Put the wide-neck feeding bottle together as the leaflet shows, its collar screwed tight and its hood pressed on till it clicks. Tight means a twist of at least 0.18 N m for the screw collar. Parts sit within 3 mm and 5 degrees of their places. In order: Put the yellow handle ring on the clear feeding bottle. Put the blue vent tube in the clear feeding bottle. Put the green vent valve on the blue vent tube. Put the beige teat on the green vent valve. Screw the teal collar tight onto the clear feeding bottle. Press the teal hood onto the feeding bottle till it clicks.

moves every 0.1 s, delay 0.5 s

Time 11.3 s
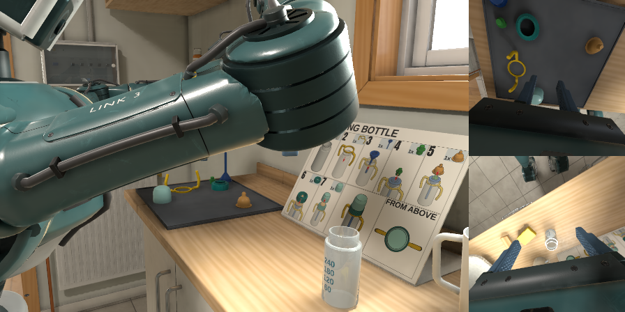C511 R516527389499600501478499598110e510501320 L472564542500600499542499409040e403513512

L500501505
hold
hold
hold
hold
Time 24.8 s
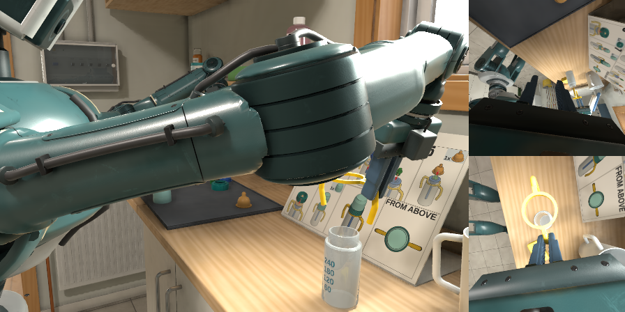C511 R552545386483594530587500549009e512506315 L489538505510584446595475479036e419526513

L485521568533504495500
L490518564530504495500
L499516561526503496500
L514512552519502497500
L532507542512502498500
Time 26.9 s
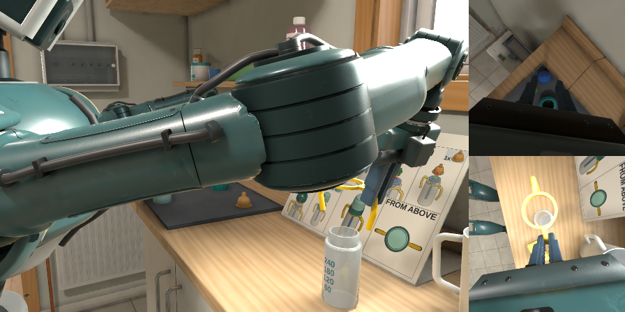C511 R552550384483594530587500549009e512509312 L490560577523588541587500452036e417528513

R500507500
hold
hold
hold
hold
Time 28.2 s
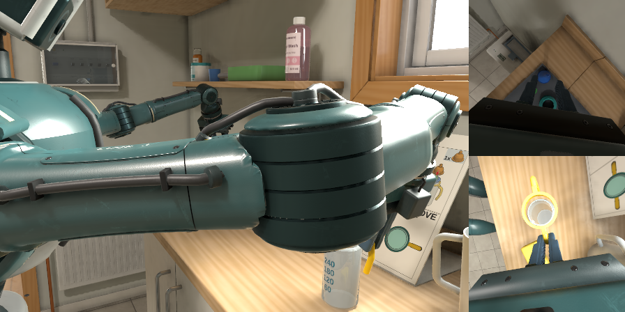C511 R551565383484594530587499549009e512516308 L490560577523588541587500452036e417528513

R500505500
R500506500
R500506500
R500506500
R500505500
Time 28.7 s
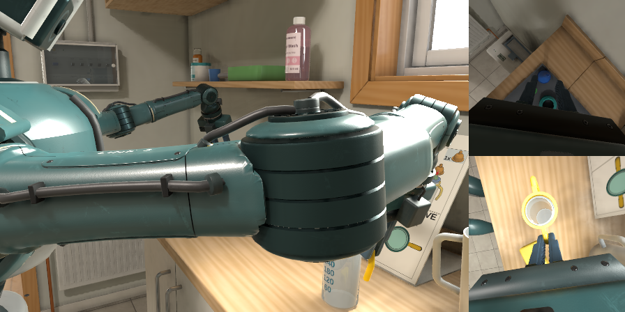C511 R552568383484594530587499549009e512517308 L490560577523588541587500452036e417528513

R500505500
R500505500
R500500500
hold
hold
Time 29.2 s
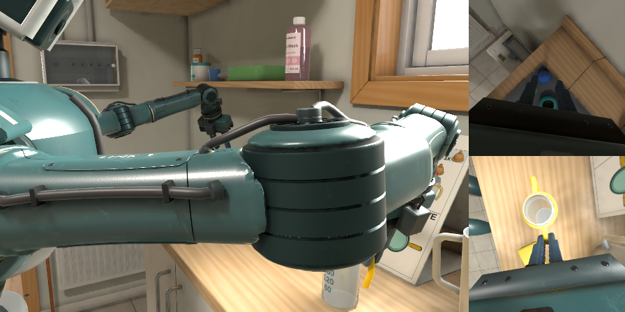C511 R551571383484594530587499549009e513519308 L490560577523588541587500452036e417528513

hold
hold
hold
R500500500500500501523
hold
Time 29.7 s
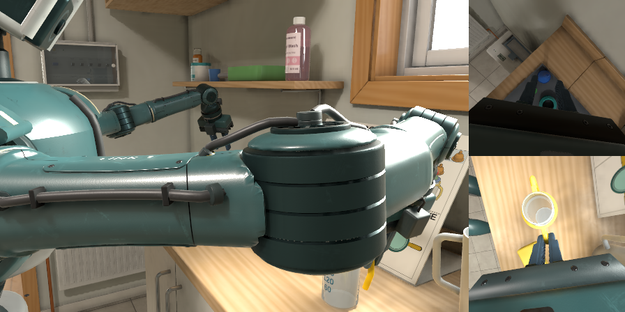C511 R552571383484594530587499549009e513519308 L490560577523588541587500452036e417528513

hold
hold
hold
hold
hold
hold
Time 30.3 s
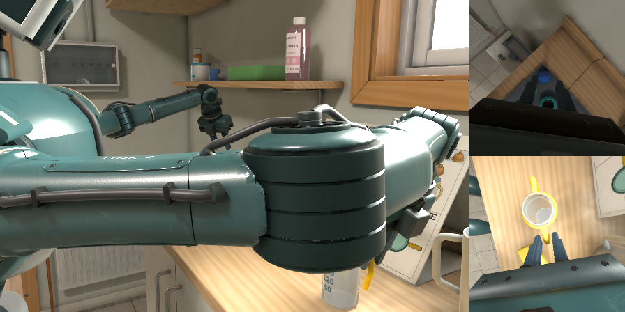C511 R551571383483594530587500549030e513519308 L490560577523588541587500452036e417528513

L501504502
L502509503
L503514506
L504517508
L505519509
L505517508
L503512505
L501508503
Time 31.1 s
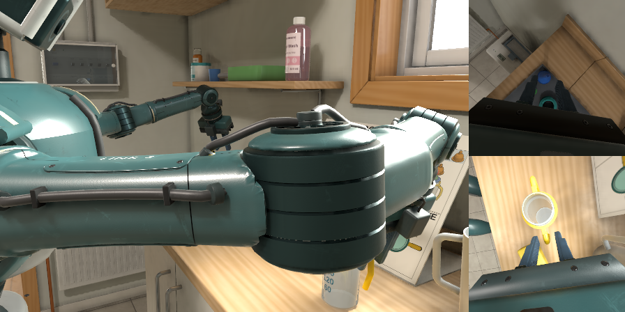C511 R551571383483594530587500549032e513519308 L490562578523588541587500452036e418529513

L501504502
hold
hold
hold
L500500500500500500464
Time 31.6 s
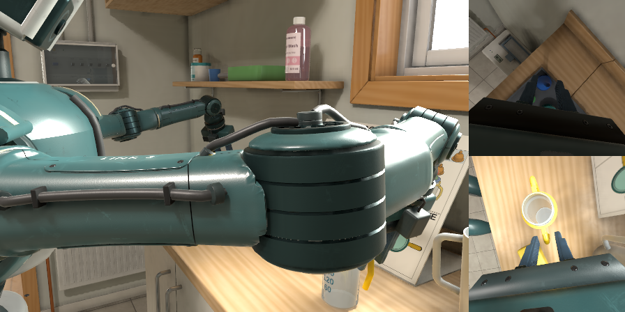C511 R551571383483594530587500549032e513519308 L492570582523588541587500452036e422531512

L500500500
hold
hold
hold
hold
hold
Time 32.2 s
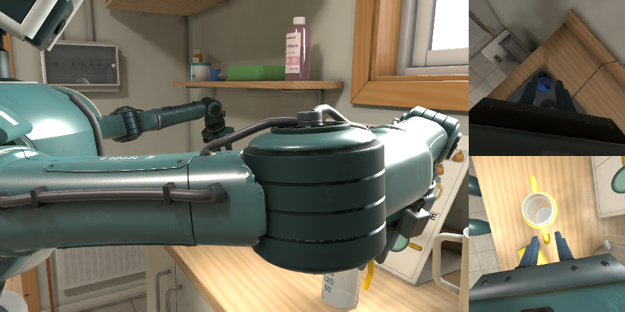C511 R551571383483594530587500549032e513519308 L492571582523588541587500452025e422531512

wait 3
R500491500 L499492498
R499481500501500500540 L497484494
R497468500503500501500 L496474484498500500500
R493460500507501502500 L498471473495499499500
R484460500517504507500 L503476457490499499500
R475463499527506511500 L507484443485499499500
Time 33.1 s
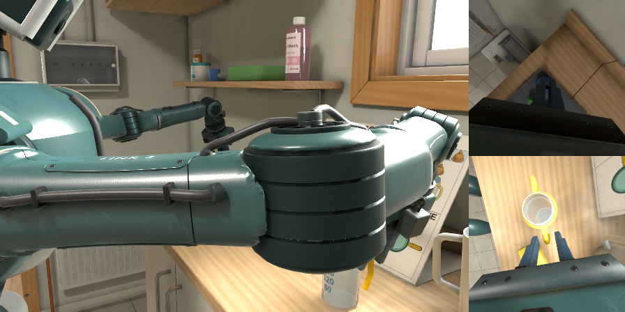C511 R551571383483594530587500549032e513519308 L492571582523588541587500452008e422531512

R471466497534507514500 L509488434483499498500
R469466497537507514500 L510489433482498498500
R469465497537507515500e474529452 L509490433482498499500e498496501
R470464497537507515500e471529457 L510490433482499498500
R471464495536507515500e470527462 L510489433481499498500
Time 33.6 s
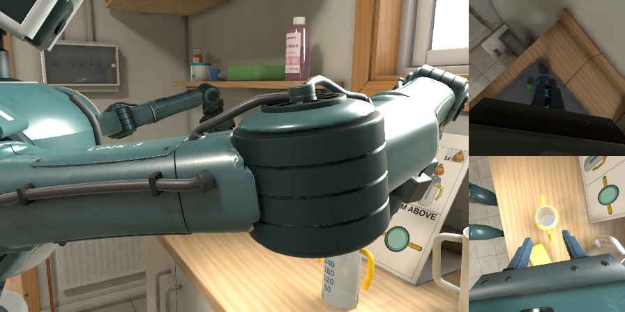C511 R547553383479586546589497546069e510517298 L493559568524592533588494453008e417529513

R473467494533507514500 L510489433481499498500
R481475495526505511500 L510488433481498498500
R488484497517503507500 L510488433482498498500
R495492499509502503500 L511488433482499499500
L511488433482499498500
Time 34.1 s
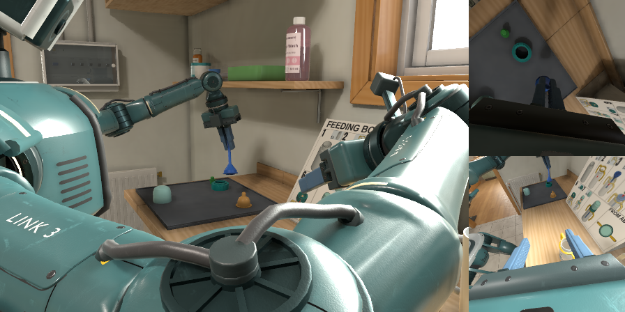C511 R530533381473528592596497529072e497531275 L498552531527596502589476461008e415528513

R500500500 L511488433481499498500e509501499
L510487433481498498500e508500499
L510486433481498498500
L510486434482499498500
L511486433481499498500
